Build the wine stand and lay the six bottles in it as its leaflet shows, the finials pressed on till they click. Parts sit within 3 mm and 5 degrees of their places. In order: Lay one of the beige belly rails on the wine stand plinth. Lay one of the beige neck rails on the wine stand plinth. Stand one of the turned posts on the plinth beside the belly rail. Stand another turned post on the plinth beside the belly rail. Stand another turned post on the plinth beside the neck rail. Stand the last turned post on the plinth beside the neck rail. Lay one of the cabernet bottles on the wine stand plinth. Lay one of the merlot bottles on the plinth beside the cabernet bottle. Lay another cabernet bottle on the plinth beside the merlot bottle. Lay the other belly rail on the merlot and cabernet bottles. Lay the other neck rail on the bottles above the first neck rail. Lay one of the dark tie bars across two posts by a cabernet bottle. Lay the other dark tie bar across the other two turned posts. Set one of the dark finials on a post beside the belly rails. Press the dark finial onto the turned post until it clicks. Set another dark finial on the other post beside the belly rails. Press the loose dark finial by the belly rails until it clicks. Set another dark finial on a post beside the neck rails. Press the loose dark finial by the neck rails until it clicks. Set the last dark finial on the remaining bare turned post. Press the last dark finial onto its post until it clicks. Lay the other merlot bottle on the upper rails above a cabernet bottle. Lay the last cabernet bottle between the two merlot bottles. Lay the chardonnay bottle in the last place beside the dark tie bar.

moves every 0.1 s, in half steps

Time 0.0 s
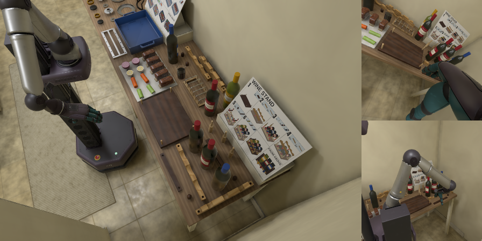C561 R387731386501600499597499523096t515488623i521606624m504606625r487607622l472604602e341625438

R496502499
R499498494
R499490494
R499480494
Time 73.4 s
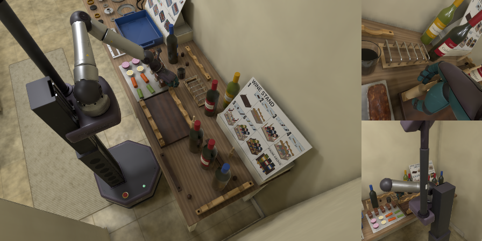C561 R479783475502600501595498468041t515519624i524575626m507575626r490540566l478539559e379680486

R498460496
R498438496
R500424497
R500418497
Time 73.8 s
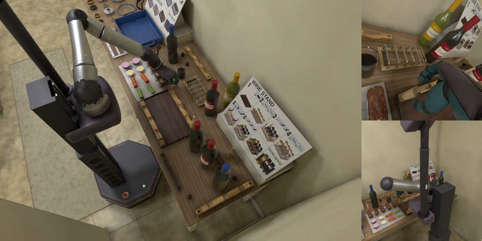C561 R479775475502600501595498468042t515518624i524575626m507576626r490540566l478539559e376675484

R498414499
R499404509500496500500
R497394525497492500500e459468475
R495390548497484500500e457472474
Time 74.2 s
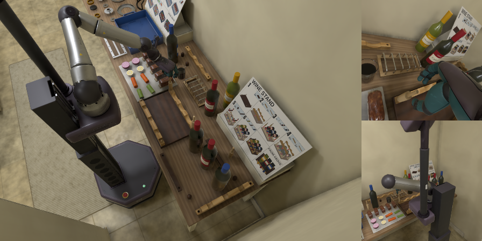C561 R478759477502600501595498470042t515518624i524575626m507576626r490540566l478539559e371669480

R491396573496476499500
R489408593496468499500
R487418607494464498500
R485428615494460498500
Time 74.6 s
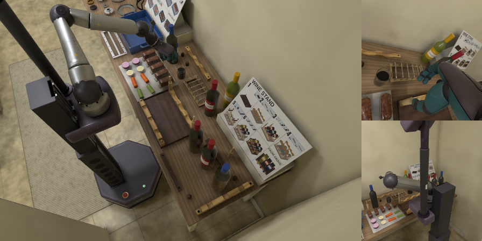C561 R477743491502600499599497485042t515518624i524575626m507576626r490540566l478539559e366665476

R483434619494460498500
R480438622492458497500
R478442625492458497500e501494498
R475448626492456494500e505500504
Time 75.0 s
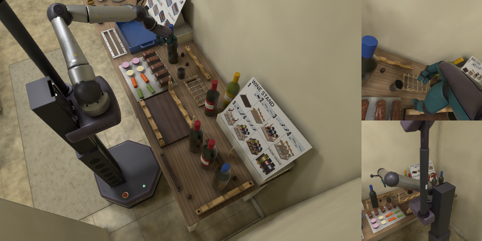C561 R474733511505600495600496509042t515518624i524575626m507576626r490540566l478539559e365662474

R474454627492456494500e511502505
R476462628492456494500e520504510
R479470631492454494500e533508516
R486484631492454497500e548512523
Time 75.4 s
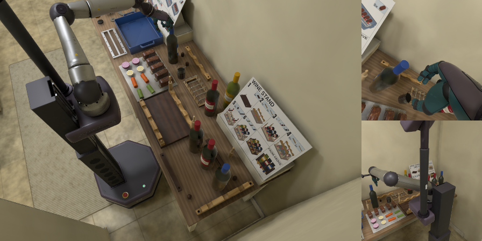C561 R470727533510599491594494534042t515518624i524575626m507576626r490540566l478539559e368663476

R495500632491454499500e563520529
R503524626492456501500e577532537
R510550616492458504500e582548540
R512580593495466504500e573558539
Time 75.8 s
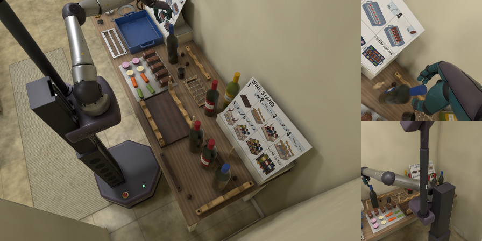C561 R470729554512598488582497557042t515518624i524575626m507576626r490540566l478539559e379667481

R510606571498474503500
R507624548499482502500
R504632532499488502500
R503636520499492502500
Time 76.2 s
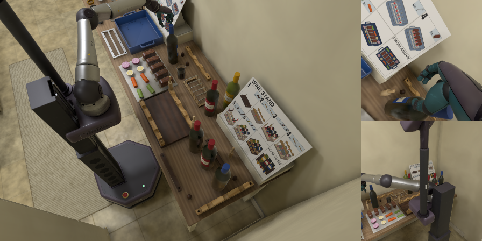C561 R472748565512598487574500567042t515518624i524575626m507576626r490540566l478539559e388678487

R502634511
R501624506502496501500e516580519
R499610502e512570514
R498590499e507564510
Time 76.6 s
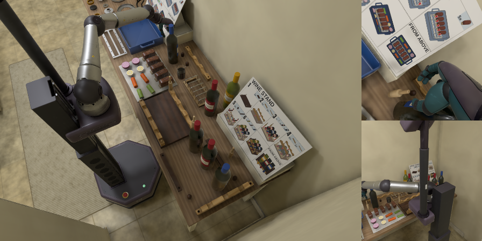C561 R472769567512598486572501569042t515518624i524575626m507576626r490540566l478539559e391690490

R500570497e511550508
R500542497e506534505
R500520497e506516502
hold
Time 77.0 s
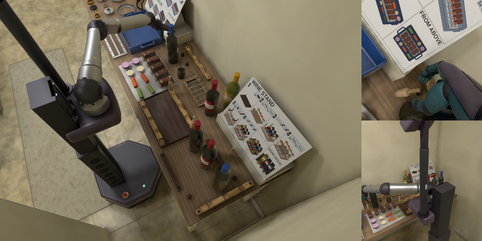C561 R472778567512598487572500569042t515518624i524575626m507576626r490540566l478539559e392696491

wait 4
R498496496
hold
hold
hold
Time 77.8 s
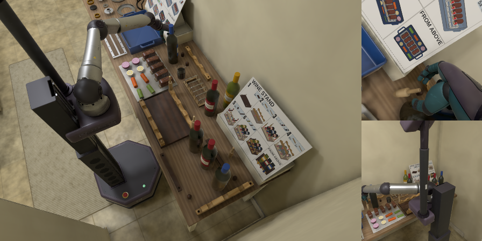C561 R472778567512598487572500569042t515518624i524575626m507576626r490540566l478539559e392696490

R501518496
R504540495
R504568495
R502582497
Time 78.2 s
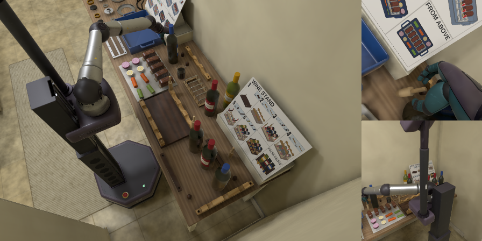C561 R473786567512598487572500569042t515518624i524575626m507576626r490540566l478539559e393699491

R500576497
R498560496500500500500
R498534496
R498516496
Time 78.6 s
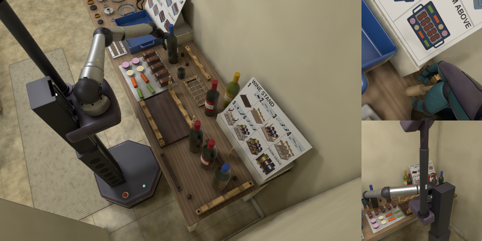C561 R473795567512598487572501569042t515518624i524575626m507576626r490540566l478539559e395707491

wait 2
R500498497
hold
Rt500505500i500494500m500494500
hold
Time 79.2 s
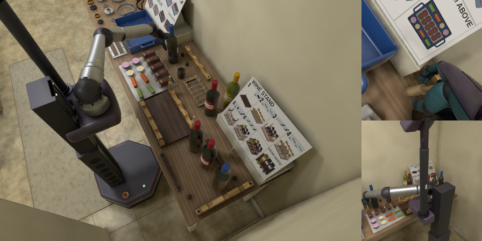C561 R473796567512598487572500569040t515519624i524573626m507574626r490540566l478539559e396707491

Rt500505500i500493500m500494500
Rt500504500i500493500m500494500
Rt500504500i500493500m500494500
Rt500504500i500493499m500494499
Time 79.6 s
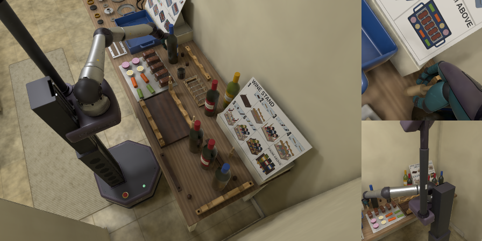C561 R473796567512598487572500569025t515525624i524564626m507565626r490540566l478539559e396707491

Rt500504500i500493499m500494499
Rt500504500i500496500m500495500
Rt500499500i499500500m500496500
Rt500504499i499498499m500500499
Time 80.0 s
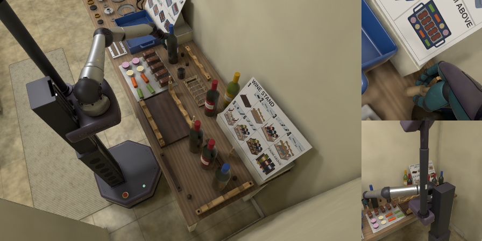C561 R473796567512598487572500569019t515526625i524560626m507560626r490540566l478539559e396707491

Rt501510497i499495498m499498498r500500499l501500499
Rt501513497i499494498m499497498r500500497l501500497
hold
Rt501510498r500500497l501500497
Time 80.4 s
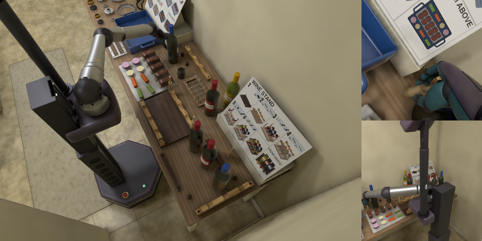C561 R473796567512598487572500569017t515528624i524560625m506561625r490540563l479539557e396707491

Ri499493498m500496499r500500497
Rt501510498l500500498
Rr500500497l500500498
Rt501511497m500496498l500500498
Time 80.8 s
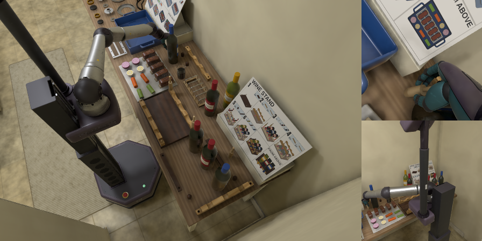C561 R473796567512598487572500569017t515528624i524560625m506560625r491540560l479539554e396707491

R500494497r500501497l500501498
R500480497t501512497m500495498l500501498
R500462497
R497444498r499501499l500501499
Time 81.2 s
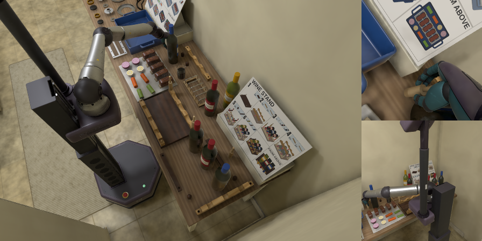C561 R473794567512598487572500569017t514528624i524560626m506560625r491541557l479540552e395706491

R492430497
R480418497500496497500e470446498
R462412497498490496500r500502499l500501499e456440495
R431414499496482495500e437430488
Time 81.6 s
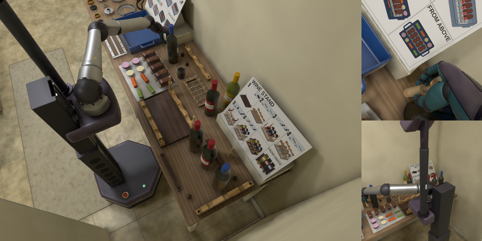C561 R470782567513598487571500571017t514528624i524560626m506560625r490542556l478541551e391697491

R403424501496474495500e423430483
R378442500495468494500
R368460495495462494500
R368470478493458492500
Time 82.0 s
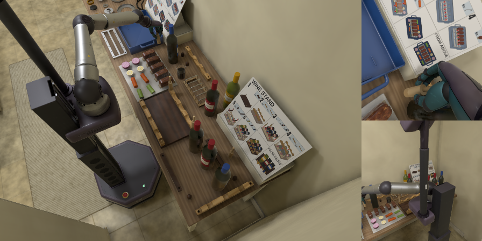C561 R453771568519597487558499582017t514528624i524560626m506560625r490543556l478542550e377684487

R377476458494456495500
R400476430492454497500
R423476405493454500500
R447474382490454503500t502512497i498492498
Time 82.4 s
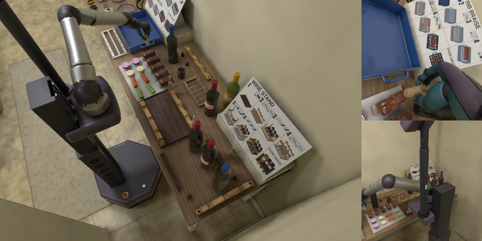C561 R435767558524596489535501594017t514528624i524560626m506560625r490543556l478542550e372665479

R465474368491454506500t502514496i498492497m500494497
R480474361491456506500
R492472361492458507500
R501472360492460507500m500495498
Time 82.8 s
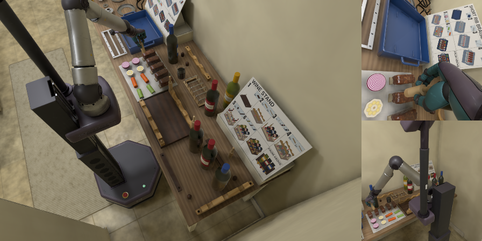C561 R431764536524596490511507599016t515528624i524560625m506560624r490543556l478542550e394641465

R508474360491462509500
R512476361492464507500
R514480362494466508500
R515482365494466508500
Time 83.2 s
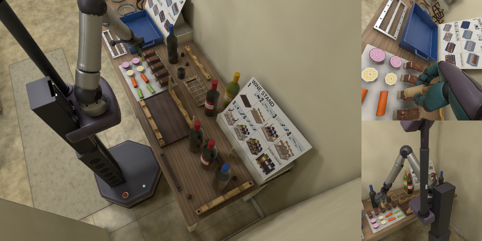C561 R432760514523597492489511599016t515528624i524560625m506560625r490543556l478542550e418631445

R514486369496466509500
R513490371497468508500
R510496371497468508500
R510500371500468507500
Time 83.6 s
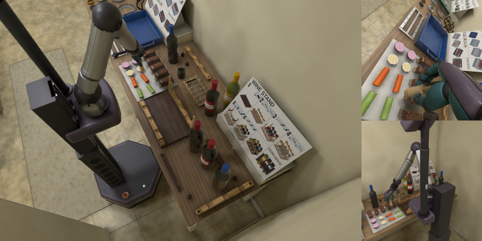C561 R434758493521598494470512595016t515528624i524560625m506560625r490543556l478542550e435629423

R507506371502466507500
R504510379505468506500
R501514394506472505500
R498516412506476505500
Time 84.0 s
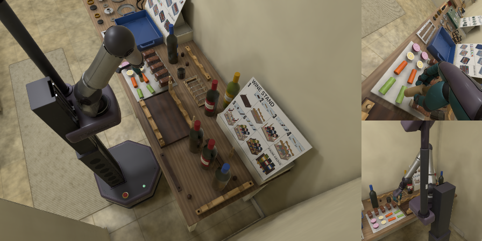C561 R435760473518598500453509588016t515528624i524560625m506560625r490543556l478542550e447634400

R494520424506478505500
R493522431508478503500
R492526432508480503500e526548413
R496530435508480503500e522550419
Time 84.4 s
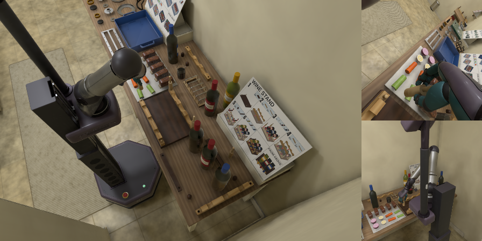C561 R434763462516598506442504581016t515528624i524560625m506560625r490543556l478542550e453642383

R495536439508482503500e520552428
R495542449506484502500e524554443
R495546466e530550470
R497542480e530540492
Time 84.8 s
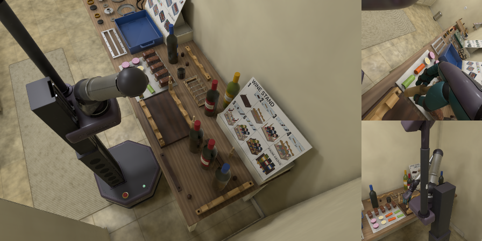C561 R433770453514598512434500575016t515528624i524560625m506560625r490543556l478542550e457651373

R498528493500498500500e522524504
Re511510505
hold
hold
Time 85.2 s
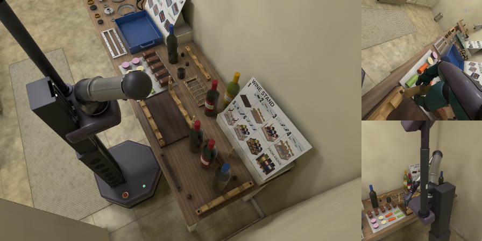C561 R433774453514598512434500575016t515528624i524560625m506560625r490543556l478542550e460654373

hold
hold
R498500499
hold
R499500502
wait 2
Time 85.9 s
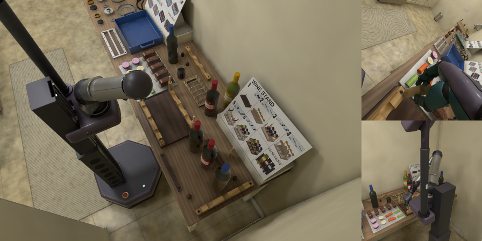C561 R433774453514598512434500575016t515528624i524560625m506560625r490543556l478542550e460654374

R498500499
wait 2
R497504500499500502500
R496508499
R494512501498500503500
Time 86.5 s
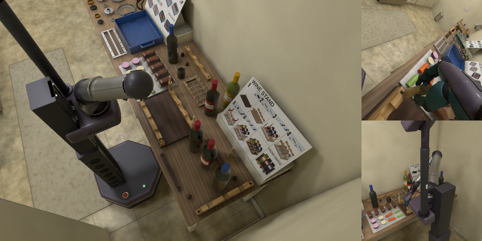C561 R433775453513599511434500575016t515528624i524560625m506560625r490543556l478542550e461655374

R496512499498500503500
R496512502498500503500
R496514502498500503500
R496514502498500503500
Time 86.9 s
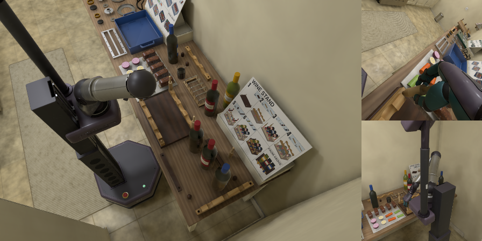C561 R433777453511599510434500575016t515528624i524560625m506560625r490543556l478542550e463657376

R496514499
R497514498499500502500
R497514498
R498514499
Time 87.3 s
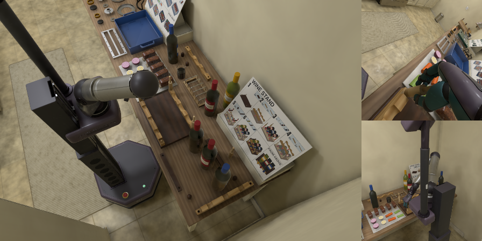C561 R432780453510599509434500575016t515528624i524560625m506560625r490543556l478542550e465659378

R498514499
R498514499
R498514499
R498510499
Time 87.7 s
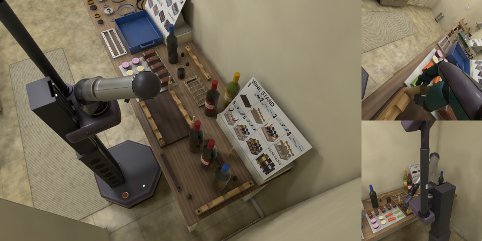C561 R432782453510599509434500575016t515528624i524560625m506560625r490543556l478542550e466661378

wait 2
Rt502512497
Rt501506499i499496499m500497499
R498502499t500499500i500501500m500501500
Rt500498500i500503500m500503500
Rt500496500i500504500m500504500
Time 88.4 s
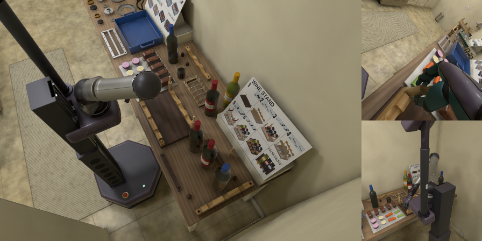C561 R432783453510599509434500575020t514526624i524561625m506562625r490543556l478542550e467662379

Rt500490500i500514500m500513500r500498502l500499502
Rt501492500i500512500r500499504l500499503
Rt501496500r500497504l501498506
Rr500499506l501499503
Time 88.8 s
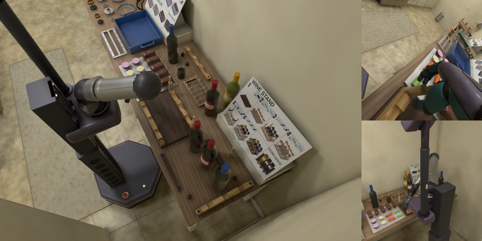C561 R433783453510599509434500575041t515518624i524574625m506574625r490541559l478540554e467662379

Rt500501500r500500504
Rr500500504l500500502
hold
Rr500500502
Rl500500502
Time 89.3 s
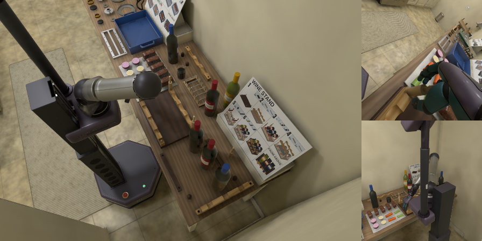C561 R432783453510599509434500575040t515519624i524575625m506575625r490541566l478540558e467662379

hold
hold
R498480499t500499500i500501500l501499501
R497458500
R497436500
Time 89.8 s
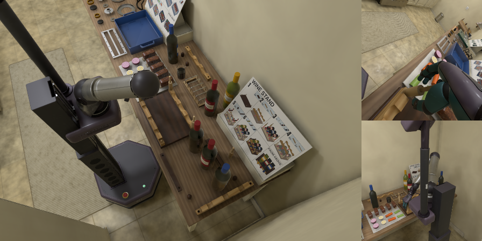C561 R432779453510599509434500575041t515519624i524575625m506575625r490541566l479539560e465660378

R497422498
R498416499e432430471
R500416497
R510422500499506502500
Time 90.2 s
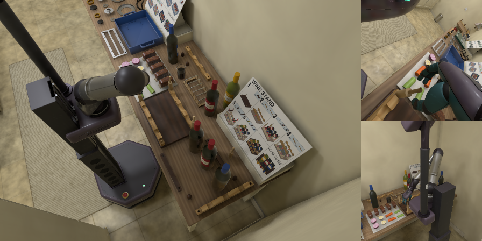C561 R433765453510599509434500575042t515518624i524575625m506575625r490541566l479539560e455649373

R521432498500510503500
R534442498500516503500
R544454497502520504500
R551462498501524506500
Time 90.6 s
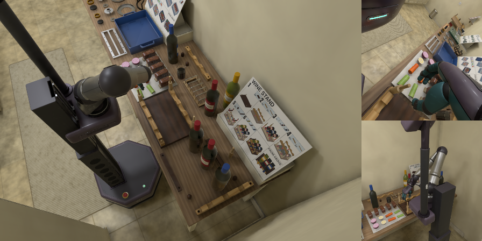C561 R438756453509599508441499581042t515518624i524575625m506575625r490541566l479539560e445642368

R554470497501524506500
R556472498501526506500
R561474498501526506500
R574474497501534506500
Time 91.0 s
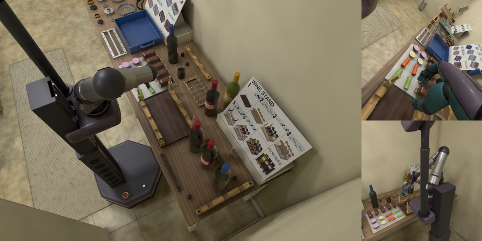C561 R448752453507600507454497589042t515518624i524575625m506575625r490541566l479539560e441641365

R586474494500540507500
R594474490500546507500
R596474483501546508500
R594478477501548508500
